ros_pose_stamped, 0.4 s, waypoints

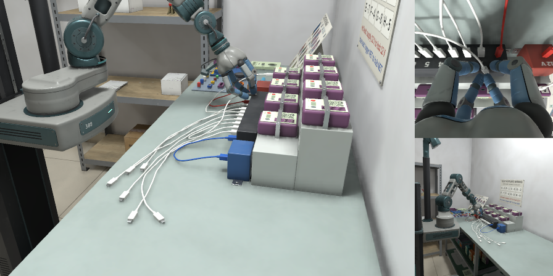R 554 352 894, 59 3 -81, 54 73 42, 17, tips 0 -26 157, 30 0 158, 0 9 157, -10 0 158. Base. Camera 743 -795 1276, -26 86 -44, 96 28 -1
pose: {position: {x: 0.5544, y: 0.3518, z: 0.8942}, orientation: {x: 0.346, y: 0.885, z: 0.127, w: 0.283}}
gripper: {position: 0.0165}
thumb: {thumb_x: 0.0000, thumb_y: -0.0261, thumb_z: 0.1573}
index: {index_x: 0.0303, index_y: 0.0000, index_z: 0.1577}
middle: {middle_x: 0.0000, middle_y: 0.0095, middle_z: 0.1573}
ring: {ring_x: -0.0098, ring_y: 0.0000, ring_z: 0.1579}
base: {forward: 0.0000, left: 0.0000, turn_left: 0.000}

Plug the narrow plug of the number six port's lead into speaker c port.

pose: {position: {x: 0.5546, y: 0.3511, z: 0.8913}, orientation: {x: 0.346, y: 0.887, z: 0.125, w: 0.281}}
gripper: {position: 0.0001}
thumb: {thumb_x: 0.0000, thumb_y: -0.0170, thumb_z: 0.1574}
index: {index_x: 0.0204, index_y: 0.0000, index_z: 0.1577}
middle: {middle_x: 0.0000, middle_y: 0.0098, middle_z: 0.1579}
ring: {ring_x: -0.0067, ring_y: 0.0000, ring_z: 0.1575}
